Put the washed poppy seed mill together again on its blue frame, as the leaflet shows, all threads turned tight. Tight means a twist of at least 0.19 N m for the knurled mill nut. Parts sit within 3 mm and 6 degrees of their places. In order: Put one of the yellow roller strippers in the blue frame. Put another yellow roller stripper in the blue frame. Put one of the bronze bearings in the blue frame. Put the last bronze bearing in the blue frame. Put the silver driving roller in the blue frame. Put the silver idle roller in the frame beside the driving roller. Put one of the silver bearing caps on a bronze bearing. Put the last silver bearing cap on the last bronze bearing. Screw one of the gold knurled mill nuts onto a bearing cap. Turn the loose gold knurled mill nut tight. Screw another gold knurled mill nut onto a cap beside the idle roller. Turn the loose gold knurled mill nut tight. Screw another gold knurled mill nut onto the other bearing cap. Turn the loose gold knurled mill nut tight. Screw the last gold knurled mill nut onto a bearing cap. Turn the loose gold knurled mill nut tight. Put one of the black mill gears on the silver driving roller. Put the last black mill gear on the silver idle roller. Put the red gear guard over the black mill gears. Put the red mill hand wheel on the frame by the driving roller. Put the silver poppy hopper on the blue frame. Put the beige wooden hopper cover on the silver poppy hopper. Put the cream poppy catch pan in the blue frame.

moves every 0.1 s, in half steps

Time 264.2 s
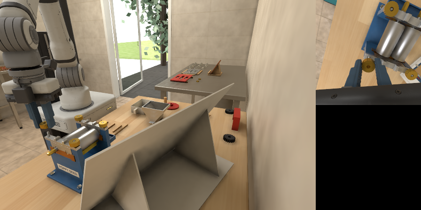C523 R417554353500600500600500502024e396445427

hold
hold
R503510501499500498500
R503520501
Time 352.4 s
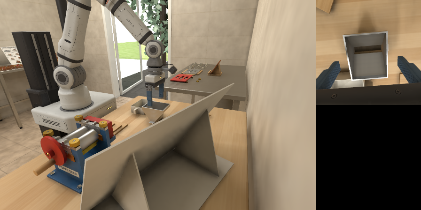C523 R494569434500600499457500410110e426448447

R501514502
R501530502
R501546502
R500552500
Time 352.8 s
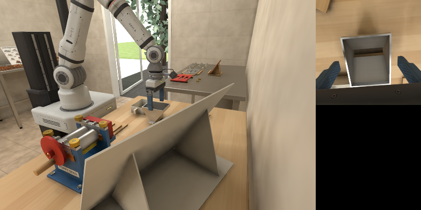C523 R494576435500600500457500410110e430450447

R498546501
R500532500
R500514500
hold
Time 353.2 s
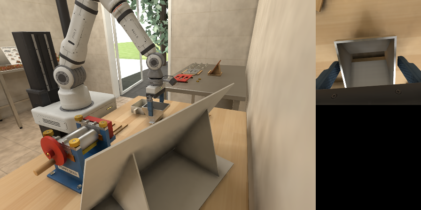C523 R494582435500600500457500410110e435452446

hold
R500500500500500500460
R500500500500500500460
R500500500500500500460
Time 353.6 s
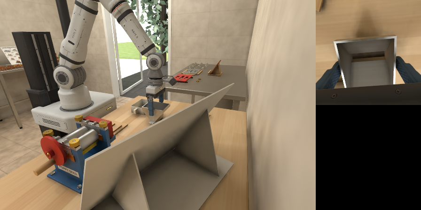C523 R494582435500600500457500410095e435453446

R500500500500500500460
R500500500500500500460
R500500500500500500490
R500500500500500500490
R500500500500500500490
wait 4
R499480498
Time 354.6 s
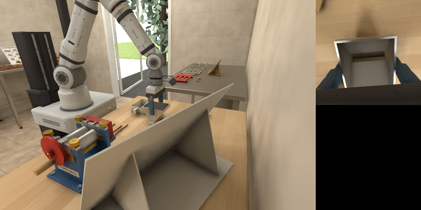C523 R494582435500600500457500410088e435452446

R497460495
R484438475
R466426455
R453422435
